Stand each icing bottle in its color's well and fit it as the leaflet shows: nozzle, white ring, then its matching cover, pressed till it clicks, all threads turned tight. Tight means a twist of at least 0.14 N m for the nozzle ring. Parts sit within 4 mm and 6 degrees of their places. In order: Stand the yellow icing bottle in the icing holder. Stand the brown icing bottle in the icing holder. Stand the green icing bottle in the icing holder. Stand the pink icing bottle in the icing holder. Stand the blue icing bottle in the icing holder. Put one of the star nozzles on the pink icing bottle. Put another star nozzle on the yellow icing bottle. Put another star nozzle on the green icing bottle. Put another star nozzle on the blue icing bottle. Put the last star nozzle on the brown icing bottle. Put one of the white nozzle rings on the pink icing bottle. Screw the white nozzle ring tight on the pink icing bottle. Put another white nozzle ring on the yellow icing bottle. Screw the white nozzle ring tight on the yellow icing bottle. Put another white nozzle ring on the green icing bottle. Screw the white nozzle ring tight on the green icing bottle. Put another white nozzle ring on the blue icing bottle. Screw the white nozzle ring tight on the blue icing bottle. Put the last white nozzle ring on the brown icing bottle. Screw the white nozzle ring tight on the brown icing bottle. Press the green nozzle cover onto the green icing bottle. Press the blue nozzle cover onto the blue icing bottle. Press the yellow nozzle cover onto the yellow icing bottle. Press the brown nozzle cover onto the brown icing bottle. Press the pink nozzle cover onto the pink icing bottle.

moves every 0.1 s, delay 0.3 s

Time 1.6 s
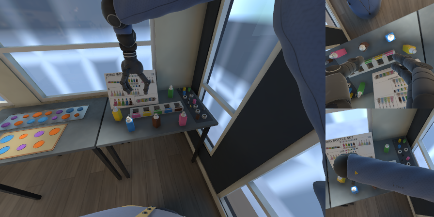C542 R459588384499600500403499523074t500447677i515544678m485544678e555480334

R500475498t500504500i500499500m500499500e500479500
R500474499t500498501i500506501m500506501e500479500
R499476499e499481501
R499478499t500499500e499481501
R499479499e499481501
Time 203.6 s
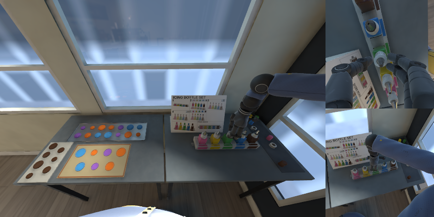C542 R610654357500600500477500403037t500469676i515529678m485529678e675531281

R498498499500454500500
R498499498499455500500
R498499498499454500500
R498498499500453501500
R498498499500452501500
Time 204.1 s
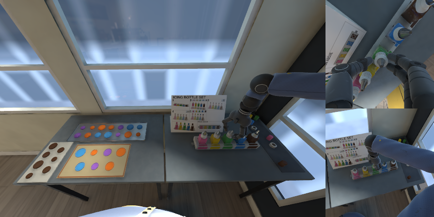C542 R610654357500600500562500422037t500469676i515529678m485529678e674529281

R499498498500452500500
R499498498500453500500e498493500
R499498499500453500500
R499498499499456500500
R499499499499472500500
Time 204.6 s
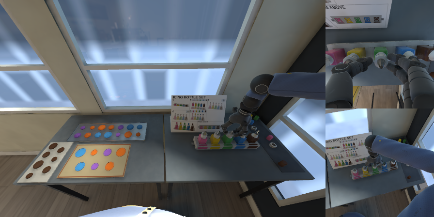C542 R609654356500600500600500509037t500469676i515529678m485529678e673526281

R499499499500490500500
hold
hold
R500499499t500503500i500497500m500497500
Rt500505500i500496500m500495500
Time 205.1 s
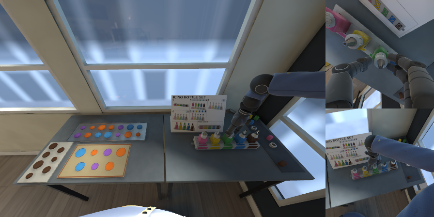C542 R609654356500600500582500558037t500469676i515529678m485529678e673525281

Ri500496500
R499498500t500504500i500496500m500496500
Rt500506498i500496499m500496499
R499498499500503500500t500517494i500488496m500487496
R499498499500519500500t500526489i500481493m500480493e502502498
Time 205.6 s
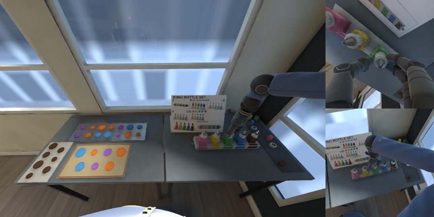C542 R610654356500600500582500557029t500473676i515525678m485526678e673525281

R499498500501537500500t500523490i500482494m500481493
R498498500501545499500t500525489i500481493m500479492
R498498500500547499500t500526489i500479493m500478492e502506500
R499498500500547500500t500528487i500477491m500476490
R499498500500546500500m500475490
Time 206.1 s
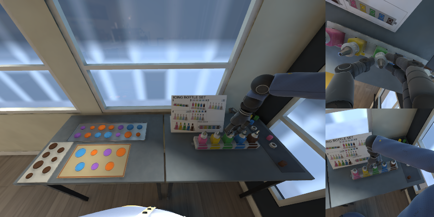C542 R610654356500600500599500514024t500477675i515523677m485524678e674527281

R499498500500546500500i500478492m500476491e503507498
R499498500501546499500t500527488i500479492m500477491
R499498500501547499500
R499498499500547500500t500526489m500478492e503508498
R500498500500546500500
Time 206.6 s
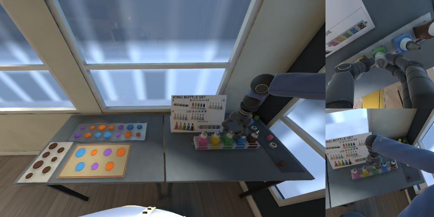C542 R610654357500600500579500439024t500477675i515523677m485524677e674529281

R499498500501546499500
R499498499501547499500e503506497
R500498499501546500500t500525489i500480493
R499498500500546500500
R499498499500547500500e502505498
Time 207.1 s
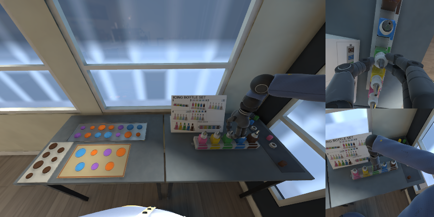C542 R610654357500600500503500400024t500477676i515523677m485524677e675533280

R499498499500547499500
R500498499501546499500t500524490i500481493m500479493
R499498499501546499500e503506497
R499498498500546500500
R499498498500546500500
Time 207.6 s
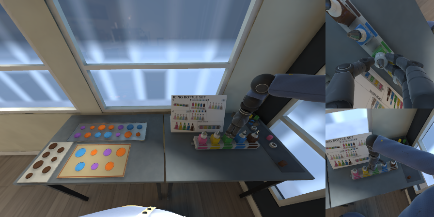C542 R611654357500600500419500442024t500477676i515523677m485524678e677536279

R499498499500547499500e503506498
R499498499501547499500
R498498499501546499500t500523491i500482494m500480493e502505498
R499499498500546500500
R498498498500547500500e501505499
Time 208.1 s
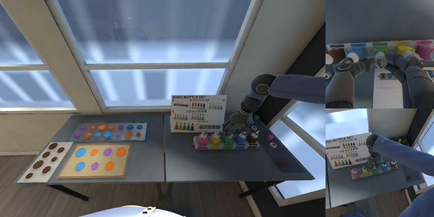C542 R611654356500600500404500527024t500477676i515523677m485524678e677539279

R498498499500547500500t500522491i500483494m500481493
R498498499500546499500t500521491i500484494m500482493
R498498499500546499500e501505500
R498498499501546500500t500520492m500483494
R498498499501546500500e501505498
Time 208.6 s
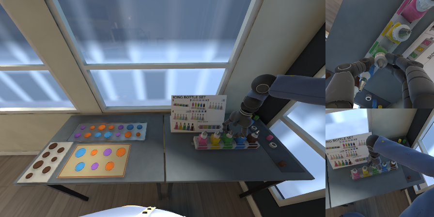C542 R610654356500600500460500592024t500476676i515523677m485524678e678542278

R498499499500547500500
R498498500500536500500
R498498500500517500500
Rt500518493i500486496m500484495
Rt500514495i500490497m500488496
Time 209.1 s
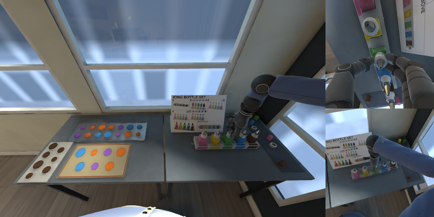C542 R610654356500600500536500593024t500476676i515523677m485523678e678543278

hold
Rt500507498i500494498m500494498e500495499
R499499499t500501500i500499500m500499500
Rt500499500i500501500m500501500e499493500
Rt500498500i500503500m500502500
R499498499t500497500i500504500m500504500e499495500
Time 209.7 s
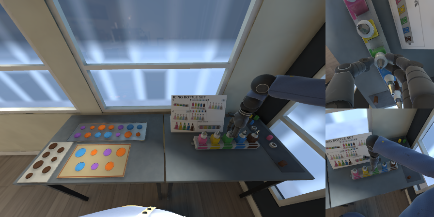C542 R610654356500600500543500590025t500475676i515523678m485524678e678543278

Ri500504500e499496500
R499498500500490500500t500498499
R499498499500471500500
R500498499500458500500e500497499
R500499499500454500500t500499500m500501500
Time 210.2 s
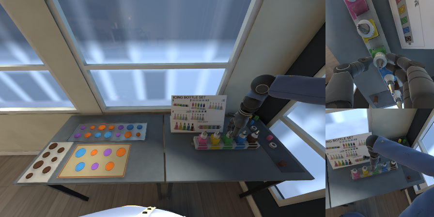C542 R610655356500600500543500590033t500471677i515527678m485528678e677540279

R500498499500453500500e499494499
R499498500500453500500i500501500
R499498500500454500500t500499501
R500498500500454500500e500496499
R500498500500454500500
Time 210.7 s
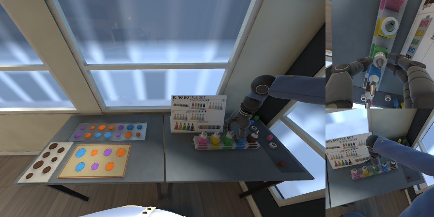C542 R610655356500600500471500596036t500470676i515528678m485529678e677537279

R499498500500454500500
R499499499499454500500e499497501
R499499500499454500500
R498498501500454500500e498496502
R498498500500454500500
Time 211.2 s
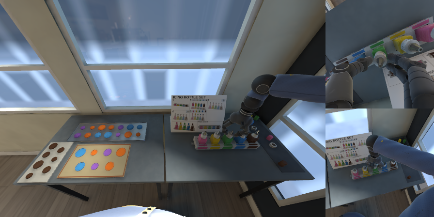C542 R611654356500600500405500530037t500469677i515529678m485529678e676534279

R499498500500454500500e499495500
R499499500500454500500
R498499500500454500500e499494500
R498498500500454500500
R498498500500454500500
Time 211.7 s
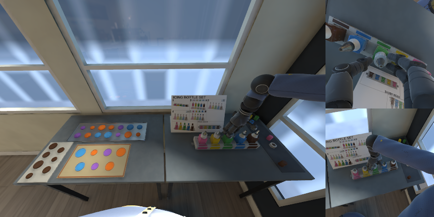C542 R611654357500600500412500453037t500469677i515529678m485529678e675532280

R498499499500455500500
R498499499500455500500
R498498499500454500500
R498498499499452500500
R498498499499452500500
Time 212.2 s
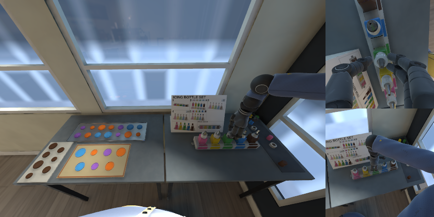C542 R610654357500600500480500402037t500469677i515529678m485529678e674529281

R498498499500452500500e499495500
R498498498500452501500
R498498498500452500500e499493499
R499499499500452500500
R499499499500452500500
